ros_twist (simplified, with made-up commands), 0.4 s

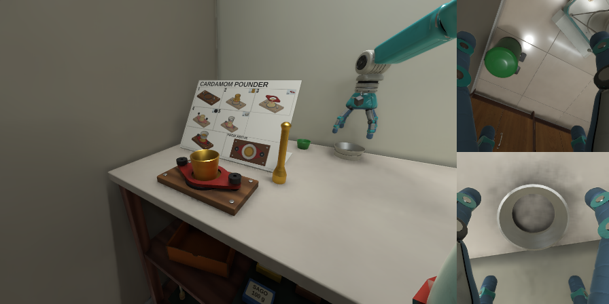R 314 -781 102, -1 0 -100, 79 -61 -1, 123, tips 0 -68 123, 68 0 123, 0 68 123, -68 0 123. L 352 319 320, 0 0 -100, 0 -100 0, 126, tips 0 73 123, 73 0 123, 0 -73 123, -73 0 123. Base. Head -40 23. Camera 148 -59 263, 71 -59 -39, -64 -77 0

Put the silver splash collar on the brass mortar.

right_twist: {linear: {x: 0.001, y: 0.000, z: -0.039}, angular: {x: 0.00, y: 0.00, z: 0.00}}
right_gripper: {position: 0.123}
right_thumb: {thumb_x: 0.000, thumb_y: 0.000, thumb_z: 0.000}
right_index: {index_x: 0.000, index_y: 0.000, index_z: 0.000}
right_middle: {middle_x: 0.000, middle_y: 0.000, middle_z: 0.000}
right_ring: {ring_x: 0.000, ring_y: 0.000, ring_z: 0.000}
left_twist: {linear: {x: 0.000, y: 0.000, z: 0.000}, angular: {x: 0.00, y: 0.00, z: 0.00}}
left_gripper: {position: 0.126}
left_thumb: {thumb_x: 0.000, thumb_y: 0.000, thumb_z: 0.000}
left_index: {index_x: 0.000, index_y: 0.000, index_z: 0.000}
left_middle: {middle_x: 0.000, middle_y: 0.000, middle_z: 0.000}
left_ring: {ring_x: 0.000, ring_y: 0.000, ring_z: 0.000}
cmd_vel: {linear: {x: 0.000, y: 0.000}, angular: {z: 0.000}}
head: {pan: 0.00, tilt: 0.00}
